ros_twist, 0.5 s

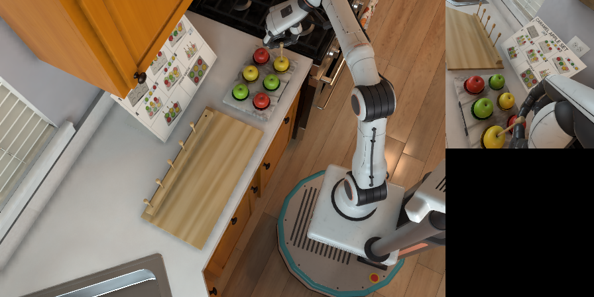R 483 -391 153, 0 1 -100, 87 49 1, 0, tips 25 51 154, 27 80 156, 9 64 89, -14 61 80, -32 59 72. Base. Camera 274 475 1460, 19 -30 -93, -93 -35 -8

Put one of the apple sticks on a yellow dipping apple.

twist: {linear: {x: -0.009, y: -0.005, z: -0.029}, angular: {x: 0.00, y: 0.00, z: 0.00}}
gripper: {position: 0.000}
thumb: {thumb_x: 0.000, thumb_y: 0.000, thumb_z: 0.000}
index: {index_x: 0.000, index_y: 0.000, index_z: 0.000}
middle: {middle_x: 0.000, middle_y: 0.000, middle_z: 0.000}
ring: {ring_x: 0.000, ring_y: 0.000, ring_z: 0.000}
little: {little_x: 0.000, little_y: 0.000, little_z: 0.000}
cmd_vel: {linear: {x: 0.000, y: 0.000}, angular: {z: 0.000}}
